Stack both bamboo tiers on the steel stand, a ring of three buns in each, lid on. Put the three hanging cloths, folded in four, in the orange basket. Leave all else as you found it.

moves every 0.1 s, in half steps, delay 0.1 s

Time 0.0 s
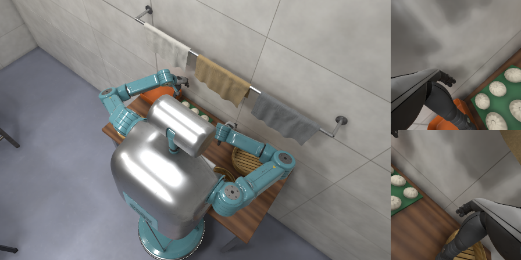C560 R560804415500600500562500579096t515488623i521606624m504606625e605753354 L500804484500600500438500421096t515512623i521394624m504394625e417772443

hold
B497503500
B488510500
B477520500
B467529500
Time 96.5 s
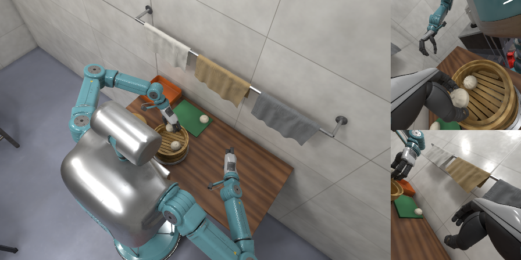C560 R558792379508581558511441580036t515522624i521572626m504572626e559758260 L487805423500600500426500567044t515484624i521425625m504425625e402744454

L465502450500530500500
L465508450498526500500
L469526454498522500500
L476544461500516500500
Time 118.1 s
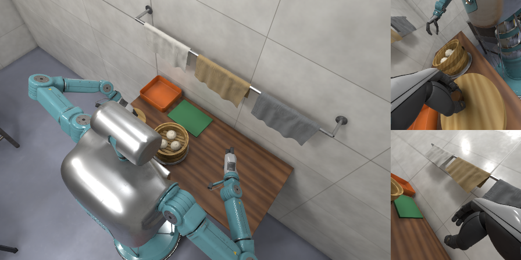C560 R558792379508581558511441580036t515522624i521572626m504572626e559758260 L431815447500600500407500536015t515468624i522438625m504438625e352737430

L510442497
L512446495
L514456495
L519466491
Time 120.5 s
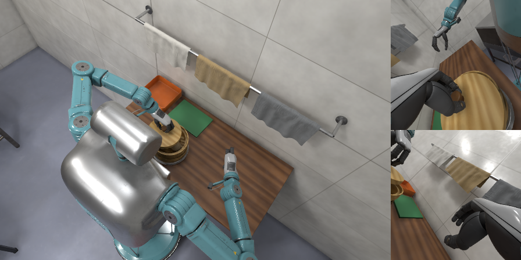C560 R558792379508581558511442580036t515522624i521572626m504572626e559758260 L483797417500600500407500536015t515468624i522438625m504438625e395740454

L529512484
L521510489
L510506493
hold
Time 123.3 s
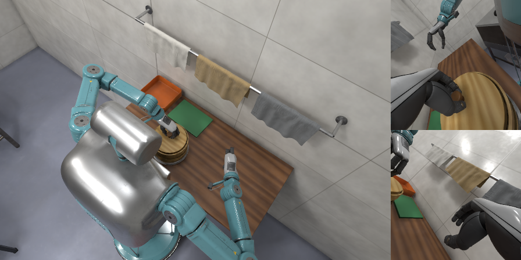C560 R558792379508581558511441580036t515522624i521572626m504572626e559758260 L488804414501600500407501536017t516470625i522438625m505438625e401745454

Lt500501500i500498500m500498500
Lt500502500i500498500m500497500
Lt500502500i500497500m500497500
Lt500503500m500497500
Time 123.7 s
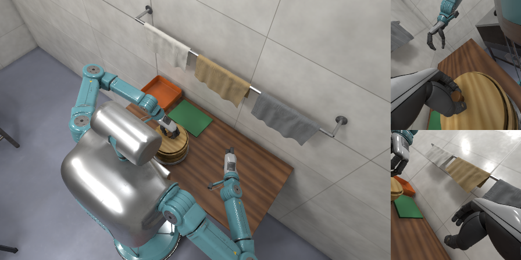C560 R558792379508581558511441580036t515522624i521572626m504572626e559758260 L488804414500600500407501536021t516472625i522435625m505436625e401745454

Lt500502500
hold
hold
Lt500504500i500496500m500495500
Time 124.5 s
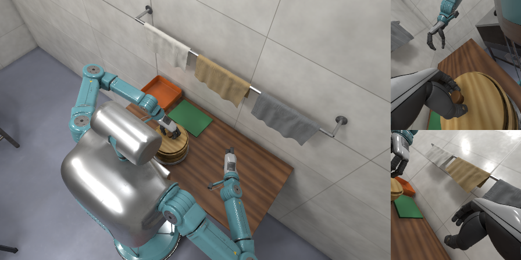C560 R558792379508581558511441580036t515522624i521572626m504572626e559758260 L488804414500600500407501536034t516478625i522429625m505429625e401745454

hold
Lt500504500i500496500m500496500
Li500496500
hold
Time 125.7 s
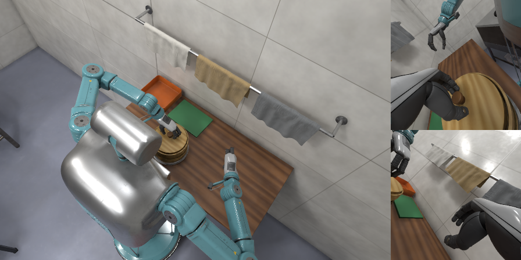C560 R558792379508581558511441580036t515522624i521572626m504572626e559758260 L487800414500600500407501536043t515482625i521424625m504424625e400743454

R500498504506502498500 L498432508500492494500
R501494514510504495500 L494434528497484486500
R502490526513506491500t500499500i500501500m500501500 L491438551495476480500m500501500
R502486536515508489500 L488444569495474478500
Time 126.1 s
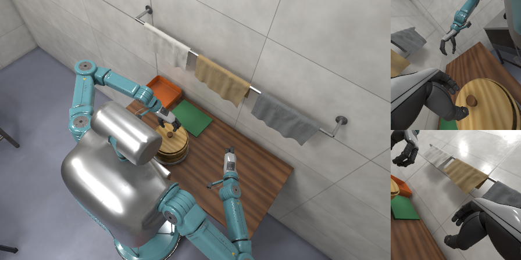C560 R558791382513577563511436576036t515522624i521572626m504573626e556766261 L487786420510600498404510525044t515482625i521424625m504424625e392738453

R503484542515508491500 L489452579497474478500t500499500i500501500
R500484540515506491500 L493462575499474478500
R500486534515506489500 L498472562501476478500
R502488528513504489500 L503478550504482474500
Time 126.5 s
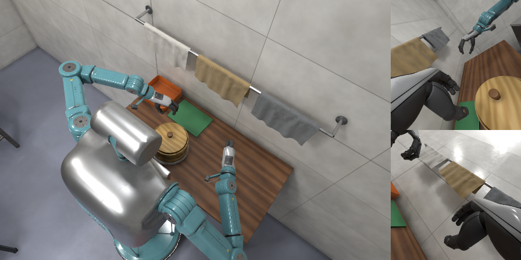C560 R559787390521568570510427568037t515521624i521573626m504573626e551779268 L486777435526597500404526507042t515482625i521425625m505425625e379737449

R501490524513502489500t501499500 L504484540510488471500
R499492520515500489500 L504488536514488471500
R499492518515500489500 L506490534516488471500
R499492518515500489500 L506492532516490469500
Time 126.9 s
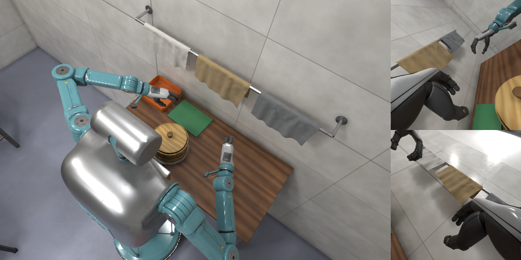C560 R559785395527558577504420560038t515520624i521573626m504573626e545787272 L488774443545588512411545501042t515482625i521425625m505425625e373740446

R499492518515500489500i500501500m500501499 L506494530514490469500m500501500
R499492516515500487500 L506494528514490471500
R499492516515500487500 L508494528516490471500
R499494516515500489500 L510496525516490469500
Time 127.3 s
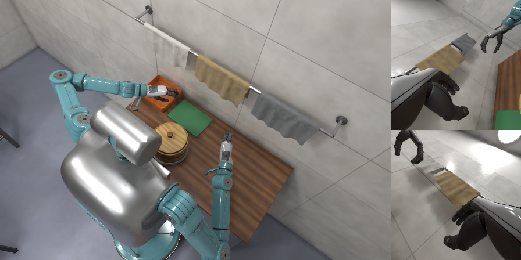C560 R559783399532547583497414550039t515520624i521574626m504574625e538795277 L490772450562575524423563501041t515482625i521425625m505425625e369747443

R499494516513500489500t500499500 L509496523514488469500t500499500
R499494516513500489500 L509496521514488469500i500501500e503572476
R499492518515500489500 L511496521516490469500
R499494520517500487500 L513496521518492471500
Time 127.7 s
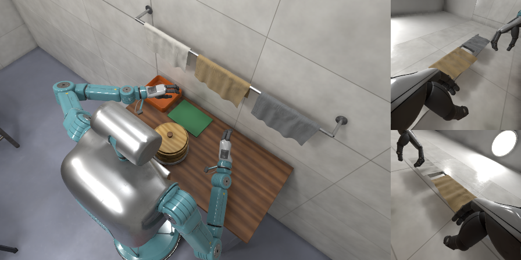C560 R559781403535533588488409539040t515520624i521574626m504574625e531800282 L493770456576554538441580504040t515481625i521425625m505425625e369762438

R499494520517500487500 L513496519520492473500
R501494520519500485500 L515496517522494475500
R501494522521500483500 L515496517527498476500
R503494524521500483500 L515498517529500478500
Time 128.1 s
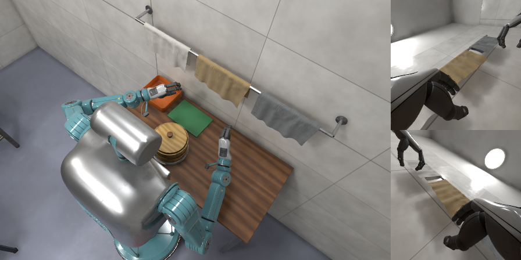C560 R559779407538518591479406527040t515519624i521574626m504574625e522806292 L496768459582535546454588515040t515481625i521426625m505425625e377785425

R503496524521500483500 L515500517527498480500
R503496524523500483500 L515500515527498478500
R502496526523500483500 L517498513527500478500
R504494526521500483500 L519498511527500478500
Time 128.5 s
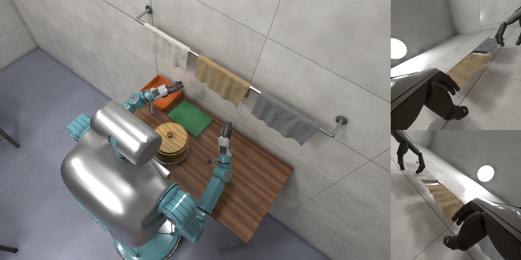C560 R560777413539495592465407510040t515519624i521574626m504574625e516808304 L499768463585510551469588535040t515481625i521426625m505425625e397804405

R504494526521500485500 L519496511529500478500
R504494526521500485500e509496552 L521494511529500478500e571506488
R504494528523500483500e523492549 L521494511527500478500e557498509
R506494528523500483500e533486548 L523496511527500478500e549492519
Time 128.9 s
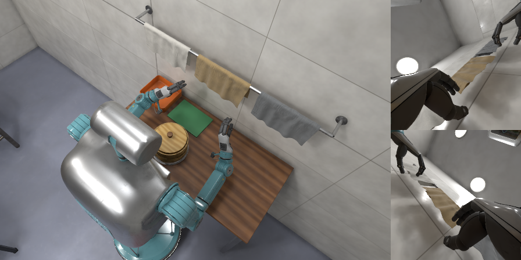C560 R561775419537475590454411495040t515519624i521574626m504574625e518808315 L504766465585485551483583553040t515481625i521426625m505425625e413806402

R508494528523500483500e537482548 L525496511527500478500e546486525
R506492526523500481500e539478552 L532494504527500478500e548482531
R508492526523500481500e536474558 L538494500527500480500e548478535
R508492526521500483500 L540494498525500482500e544474537
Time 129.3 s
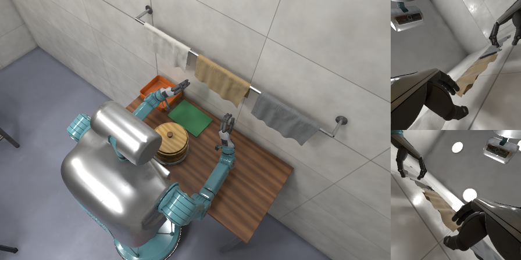C560 R562773423533458584443420482040t515519624i521574626m504574625e526803327 L509764466581465546494574567040t515481625i521426625m505425625e423803408

R505494524519500485500 L536494498523500483500e540472538
R503494520515500487500 L530496496517500487500e534476530
R503496514509500491500 L522498497511500491500e523480523
R502498506506500496500 L512498497506500496500
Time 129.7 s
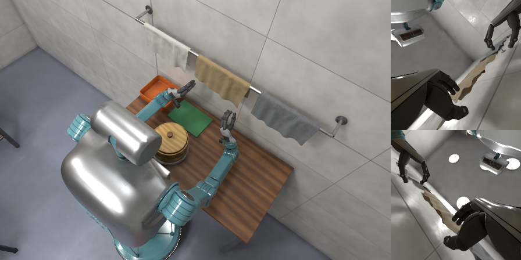C560 R563771427529445579436428473040t515519624i521574626m504574625e531797338 L516763465577451541502565576040t515481625i521426625m505425625e431797414

hold
hold
L500500500
hold
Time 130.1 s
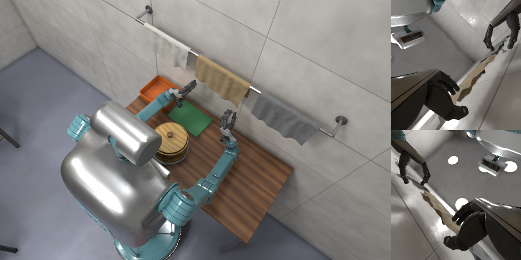C560 R563771427528444578436429472040t515519624i521574626m504574625e531796339 L516762465577450540502565576040t515481625i521426625m505425625e431797415

R500496502 L500496500
R500488506 L502490500
R503480510 L504484500e493498510
R503472512 L506476498e489496517
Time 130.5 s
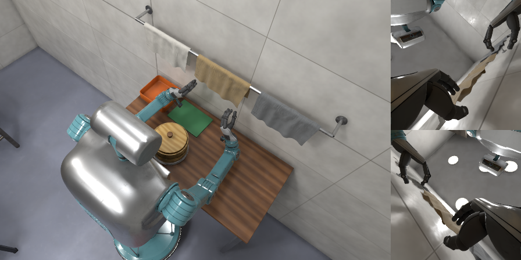C560 R563768429528444578436429472040t515519624i521574626m504574625e531795339 L517760465577450540502565576040t515481625i521426625m505425625e430797416

R503466512 L506472498e487494519
R503464510 L506470498e491494515
R500466508 L506468498
R500466504 L504466498
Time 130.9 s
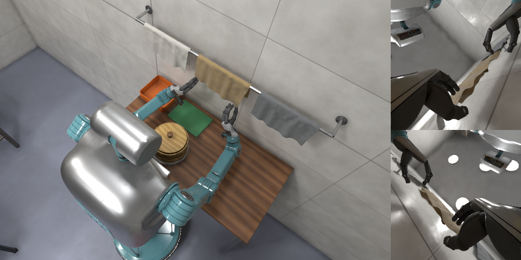C560 R563761431528444578436429472040t515519624i521574626m504574625e532795340 L518754465577450540502565576040t515481625i521426625m505425625e428796418

R500466502 L504468498
R498470500 L502470496
R498474498 L500474496e491496513
R498480498 L500480498e489494515
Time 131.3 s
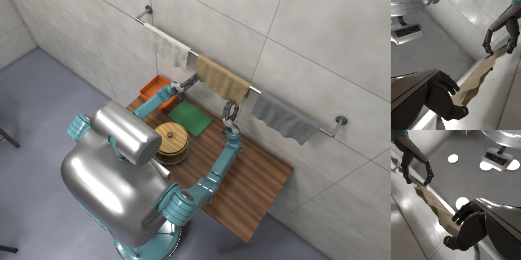C560 R563755431528444578436428472040t515519624i521574626m504574625e532795339 L518748464577450540502565576040t515481625i521426625m505425625e428795420

R500488500 L500488500e493496510
hold
hold
hold
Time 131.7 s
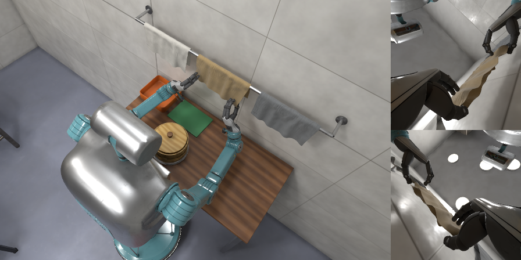C560 R563753431528444578436428472040t515519624i521574626m504574625e532796339 L518746464577450540502565576040t515481625i521426625m505425625e427795421

hold
hold
hold
R500502500t500503500i500497500m500497500 L500502502t500497500i500503500m500503500
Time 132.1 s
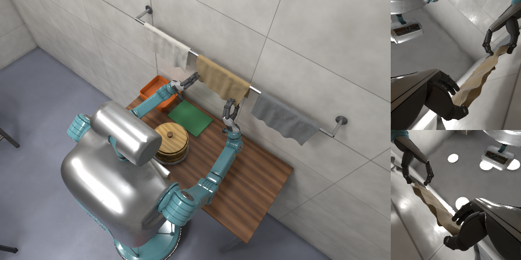C560 R563753431528444578436429472040t515519624i521574626m504574625e532796339 L518746464577450540502565576040t515481625i521426625m505425625e427795421

R502504500t500504499m500499500 Lt500495499m500501500
R502504500t500502500m500499500 L498504502t500498500i500502500m500502500
R502504500t500504500i500494500m500496500 L498504502t500495500i500505500m500505500
R502504500 L498506502
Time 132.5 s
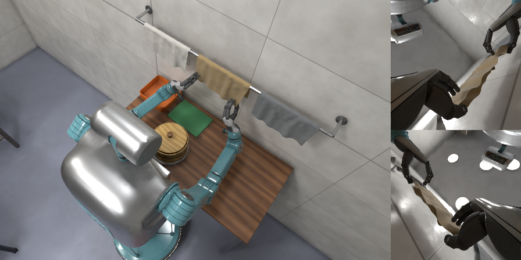C560 R563754431528444578436428472033t515523624i521570626m504572625e532795339 L518747464577450540502565576033t516477624i521429625m505428625e427795421

R502506500t500504500i500494499m500494500 L498506502t500496500i500505500m500505500
R502506498t500504500i500495500 L498506502t499496500i500505500m500505500
R502504498t500506500i500495500m500496500 L498504502t499496500i500505500m500505500
R504504500t500504500i500496500m500496500 L500504502t500495500i500505500m500505500
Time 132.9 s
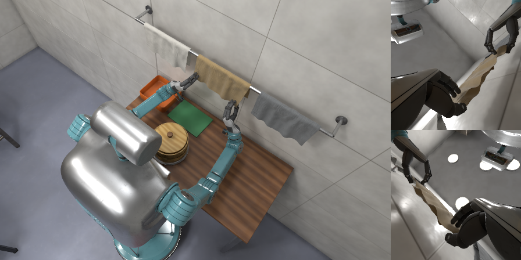C560 R564755431528444578436429472020t516529624i521562626m504565625e532795339 L518748465577450540502565576020t515471625i521436625m505436625e426795421

R504506500t499504500i500495500m500496500 L500504504t500495500i500505500m500505500
R502506500t499503500i500495500m500496500 L500504502t500495500i500505500m500505500
R502504500t500504500i500495500m500496500 L498504502t500495500i500505500m500505500
R502504500t500504500i500494500m500496500 L498504502t500495500i500505500m499505500
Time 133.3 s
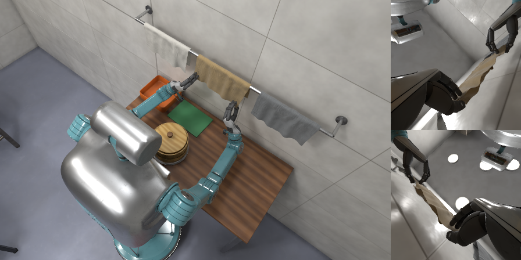C560 R564756431528444578436428472012t515532624i521557626m504561625e532795339 L518749465577450540502565576010t515466625i521442626m505441625e427794421

Rt500504500i500495500m500496500 Lt500495500i500506500m499505500
R500502500t500504500i500494500m500496500 L500502502t500495500i500506500m500505500
Rt500504500i500494499m500496500 Lt500495500i500506500m500505500
Rt500504500i500494498m500495500 Lt500495500i500506499m500506500
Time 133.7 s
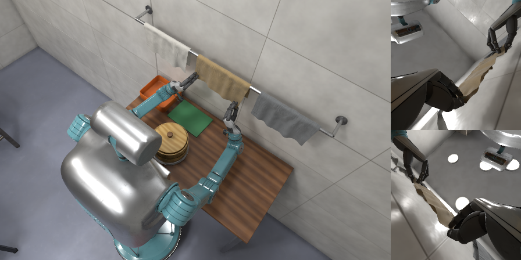C560 R565757431528444578436429472002t515537624i521551626m504556625e532795339 L518750466577450540502565576000t515461625i521447626m504447626e427794421

Rt500504500m500495500 Lt500493500i500506499m500506500
Rt500506500m500495500 Li500506498
Rm500495500 Lt500493498m500502499
Rt500508499m500495500 Lt501485495i498512496m501506497
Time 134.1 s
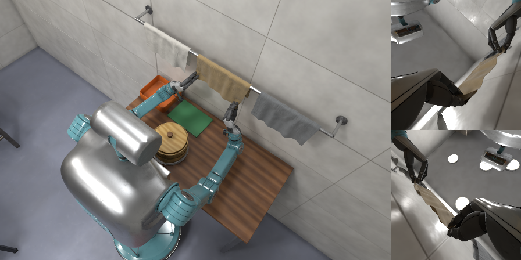C560 R565757431528444578436429472000t515538625i522551625m504551626e532795339 L518749466577450540502565576000t515461626i522448626m504451627e427794421

Rt501508498i499497499m500498499 Lt502476491i497516493m501509495
Rt502516494i498491497m500496497 Lt503474490i497517492m501509495
Rt503523491i498486495m501494496
Rt503523490i498485493m501493496
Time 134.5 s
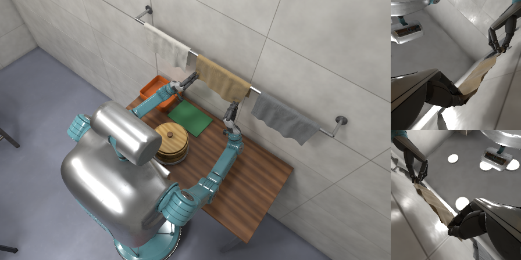C560 R565757431528444578436429472000t514541625i521551626m504550625e532795339 L518750466577450540502565576000t514458625i524452625m504452626e427794421

Li496514494
Ri499486494
hold
Li499516493
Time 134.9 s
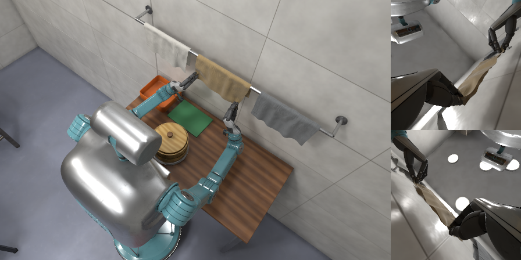C560 R565757431528444578436429472000t514541625i519550625m505550625e532795339 L518749466577450540502565576000t512458625i519450625m504452626e427794421

Rt504522491 Lt505476491
hold
hold
hold
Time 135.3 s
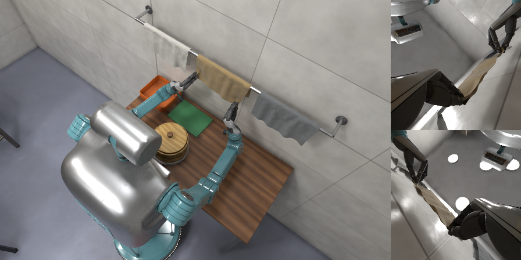C560 R565757431528444578436429472000t514541625i519550625m505550625e532795339 L518749466577450540502565576000t513458625i522451625m504452626e427794421

hold
hold
hold
hold
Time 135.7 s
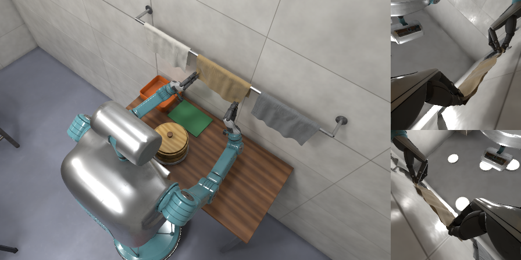C560 R565757431528444578436429472000t514541625i519550625m505550625e532795339 L518749466577450540502565576000t513458625i522451625m504452626e427794421

hold
hold
R493496490 L493496490
R487490481e496516472 L487490481
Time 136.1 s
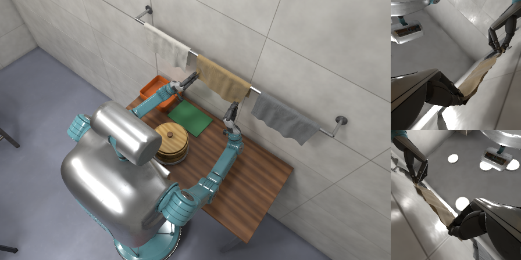C560 R564757430528444578436428472000t514541625i519550625m505550625e532796338 L517749465577450540502565576000t513458625i522451625m504452626e426795421

R478482471e499522456 L480484473
R476476465e501522450 L478480469
R476472465e503518450 L478476469
R476470467500500500500e507512451 L478472471
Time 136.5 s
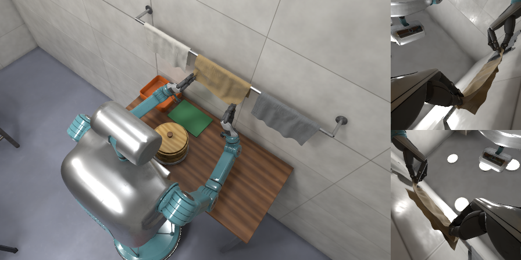C560 R560752423528445578436428472000t514541625i519550625m505550625e532800329 L513745459577450540502565576000t513458625i522451625m504452626e420798418

R476468469498500502500e509510455 L478472471
R478466471 L478470471498500502500
R480462471498500502500 L480468473496500502500
R480460473496500502500 L482466475496500502500
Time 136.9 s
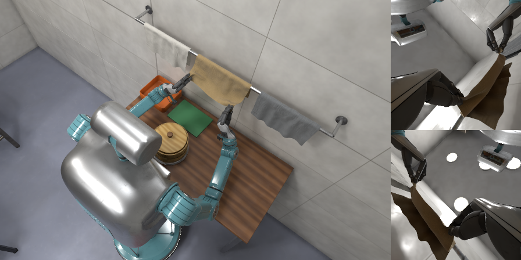C560 R555744417529446579437427474000t514541625i519550625m505550625e533802320 L509739453577452541501566575000t513458625i522451625m504452626e415800416

R482458475496500502500 L482462475
R485456477498498502500 L483460477498502502500
R487458481498498502500 L485462481496502502500
R489460483498500502500 L487466483496500502500
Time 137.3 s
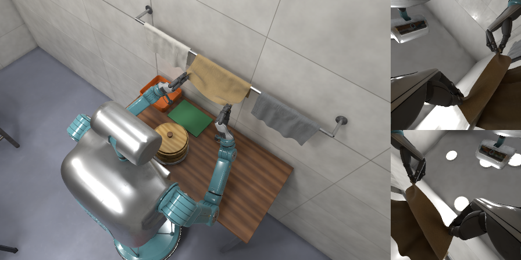C560 R551736412530449581439425475000t514541625i519550625m505550625e533803316 L505731448578454542500568574000t513458625i522451625m504452626e411800417

R491466487 L491472487
R494476492498500500500 L493480490
R498488496 L498488496500500500500
R500496498500500500500
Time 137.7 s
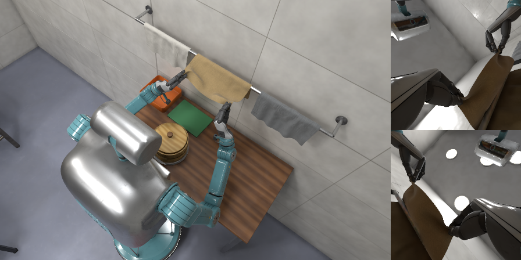C560 R550730410530450581439424476000t514541625i519550625m505550625e534802315 L504726446579455543499568573000t513458625i522451625m504452626e409799419

L500500500
hold
hold
hold
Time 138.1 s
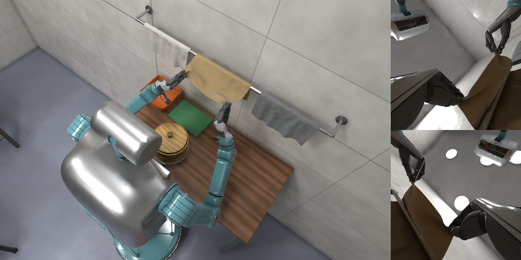C560 R550730410530450581439424476000t514541625i519550625m505550625e534802315 L504726446579455543499568573000t513458625i522451625m504452626e409799419

hold
hold
hold
hold
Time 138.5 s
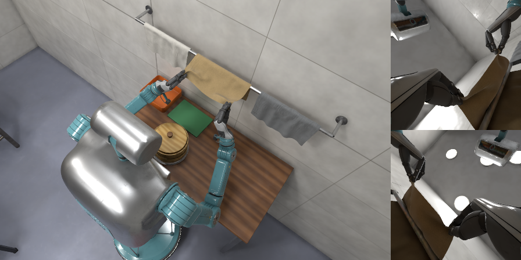C560 R550730410530450581439424476000t514541625i519550625m505550625e534802315 L504726446579455543499568573000t513458625i522451625m504452626e409799419

hold
hold
hold
R498486498 L498488496498500502500
